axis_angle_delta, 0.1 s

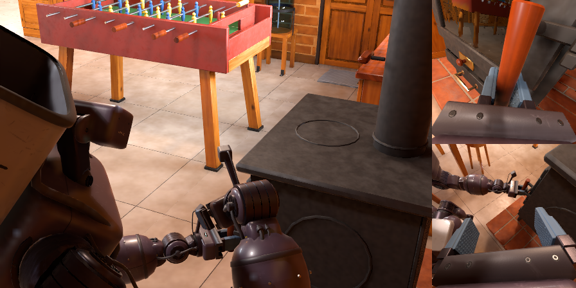R 530 -5 646, 0 83 -56, 96 16 24, 94. L 673 300 331, 100 -5 0, -5 -100 1, 23. Camera 216 -876 1236, 29 85 -44, 95 -32 1

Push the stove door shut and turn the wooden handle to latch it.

right position: 0.0 0.0 0.0
left position: 0.6 0.3 0.1; rotation: 0.60 -0.78 0.19 2.7; gripper: 0.0
